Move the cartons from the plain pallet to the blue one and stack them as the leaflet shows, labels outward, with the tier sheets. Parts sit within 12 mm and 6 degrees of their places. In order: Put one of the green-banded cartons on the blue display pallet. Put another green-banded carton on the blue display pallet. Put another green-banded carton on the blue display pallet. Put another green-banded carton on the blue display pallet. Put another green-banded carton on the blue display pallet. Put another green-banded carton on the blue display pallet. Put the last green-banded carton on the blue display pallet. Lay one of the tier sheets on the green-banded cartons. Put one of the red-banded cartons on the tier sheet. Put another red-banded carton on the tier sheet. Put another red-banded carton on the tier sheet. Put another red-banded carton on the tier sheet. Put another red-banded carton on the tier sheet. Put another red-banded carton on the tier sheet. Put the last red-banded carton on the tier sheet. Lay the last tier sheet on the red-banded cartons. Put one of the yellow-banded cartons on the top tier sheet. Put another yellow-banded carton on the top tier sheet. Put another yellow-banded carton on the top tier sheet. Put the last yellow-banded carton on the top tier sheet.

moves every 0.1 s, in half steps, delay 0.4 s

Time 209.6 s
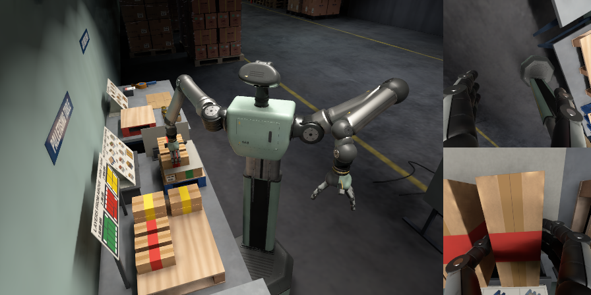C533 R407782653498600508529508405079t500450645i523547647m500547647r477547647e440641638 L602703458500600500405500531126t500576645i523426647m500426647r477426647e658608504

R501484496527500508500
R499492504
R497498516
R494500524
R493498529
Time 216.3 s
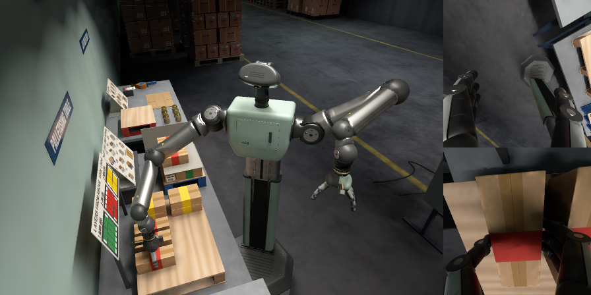C533 R404802469500600500472500596079t500451645i523547647m500547646r477547646e409697534 L602703457500600500405500531126t500576645i523426647m500426647r477426647e659608505

Rt500504500i500495500m500495500r500495500
Rt500498500i500495500m500495500r500495500
Rt500501500i500499500m500499500r500499500
Rt500509500i500496500m500496500r500496500
Rt500517499i500494500m500494500r500494500
Rt500519498i500492499m500492499r500492499
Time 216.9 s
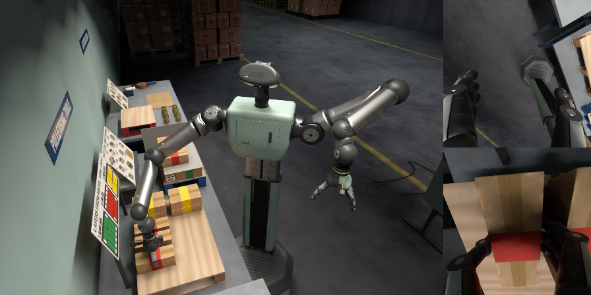C533 R404802469500600500472500596070t500453645i523542647m500541647r477541647e408697535 L602703457500600500405500531126t500576645i523426647m500426647r477426647e659608505

Rt500520497i500489499m500489499r500489499
Ri500488499m500488499r500488499
Rr500488499
hold
Rt500518498i500489499m500489499r500489499
Rt500517498i500490499m500490499r500490499
hold
R501496501t500516498
Ri500491499
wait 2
R501464501
R500428503500502500500
R498396506500504500500
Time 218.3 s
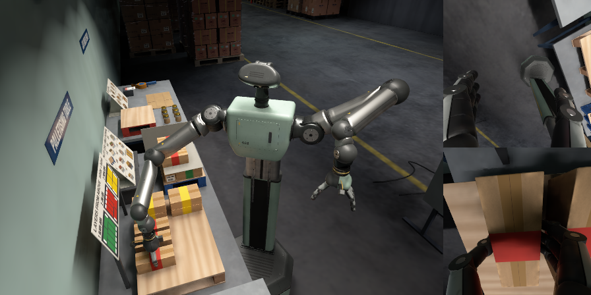C533 R404802469500600500472500596066t500456645i523540647m500540647r477540647e408697535 L602703457500600500405500531126t500576645i523426647m500426647r477426647e659608505

R497378519500508500500e467434525
R490382542500522500500e462414543
R483402570500536500500e463418566
R479436596501548499500
R477460610501556499500
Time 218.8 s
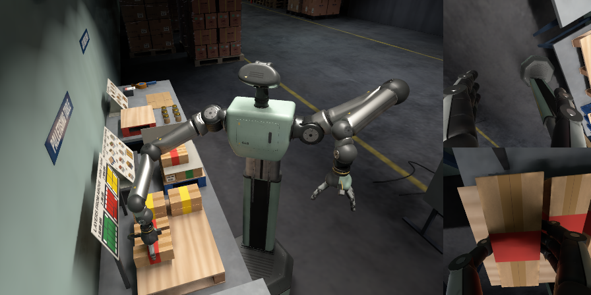C533 R403783470500600499475500597066t500456645i523540647m500540647r477540647e403687540 L602703457500600500405500531126t500576645i523426647m500426647r477426647e659608505

R478474612501558499500
R481474614501560499500
R485474610500560500500
R487478614500560500500
R492484611501558499500
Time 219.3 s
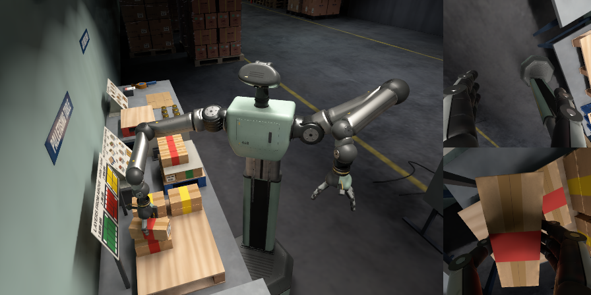C533 R397767495499600500520500598066t500456645i523540647m500540647r477540647e396672564 L602703458500600500405500531126t500576645i523426647m500426647r477426647e659608505

R494490609501558499500
R495494611500558500500
R500496612500560500500
R504496610501558499500
R505496612501560499500e544456574
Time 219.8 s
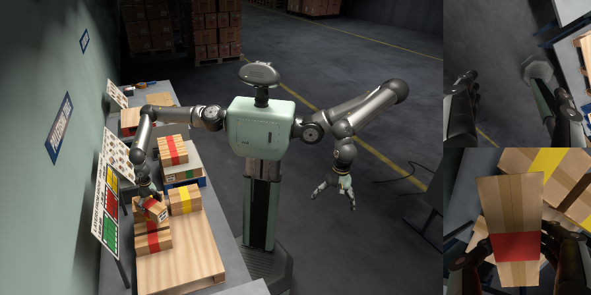C533 R394763525500600500569500573066t500456645i523540647m500540647r477540647e399660591 L602703458500600500405500531126t500576645i523426647m500426647r477426647e659608504

R508494611500560500500e551458575
R511494608500558500500e552460565
R514496608500558500500e555462559
R515496607500558500500e559466557
R518496609500558500500e564470557
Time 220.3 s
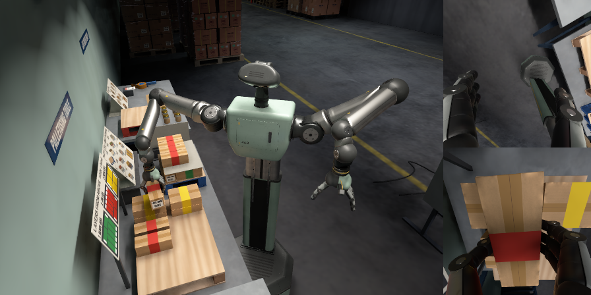C533 R394763555500600500597500524066t500456645i523540647m500540647r477540647e410647612 L602703458500600500405500531126t500576645i523426647m500426647r477426647e658608504

R521496609500558500500e567474554
R523494606500558500500e568478550
R525496605500558500500e569482545
R528502607500558500500e566484540
R531508607500558500500e549470520
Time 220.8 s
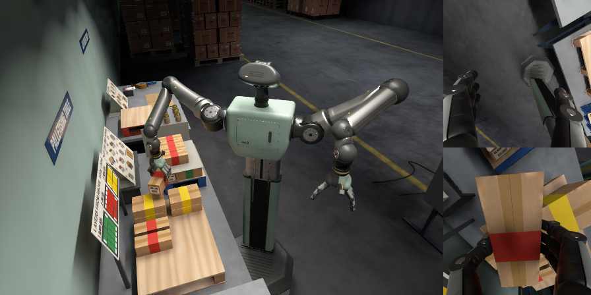C533 R397763581500600500597500474066t500456645i523540647m500540647r477540647e423639625 L602703458500600500405500531126t500576645i523426647m500426647r477426647e658608504

R533514607500560500500e527462500
R534522603500558500500e509464490
R534524597501554501500e496476486
R532528590503550500500e487490488
R524532564500536500500e480510493
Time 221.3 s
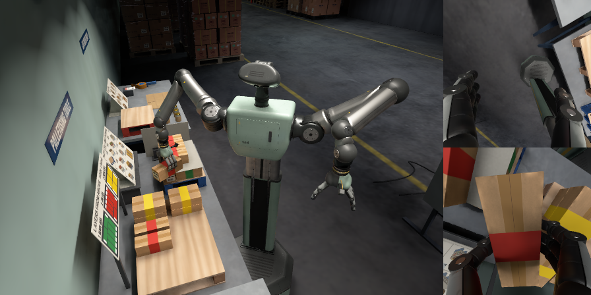C533 R405765610500600500568499427066t500456645i523540647m500540647r477540647e440633636 L602703458500600500405500531126t500576645i523426647m500426647r477426647e658608504

R515534540500522500500e484524500
R508522518500510500500e495518503
hold
hold
hold
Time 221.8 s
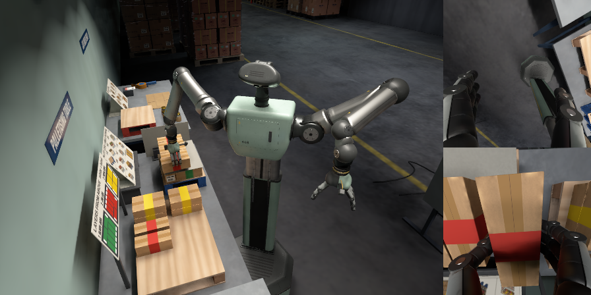C533 R412775633500600500530500405066t500456645i523540647m500540647r477540647e438631633 L602703458500600500405500531126t500576645i523426647m500426647r477426647e658608504

hold
hold
hold
R501498499
hold
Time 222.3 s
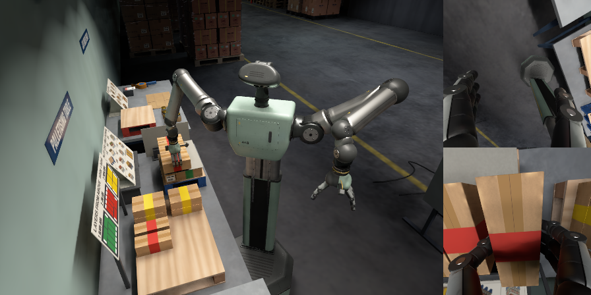C533 R412776634500600500529500404066t500456645i523540647m500540647r477540647e438632634 L602703458500600500405500531126t500576645i523426647m500426647r477426647e658608504

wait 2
R502514504
R502532510
R502534507
R500526503501500501500
R501512499
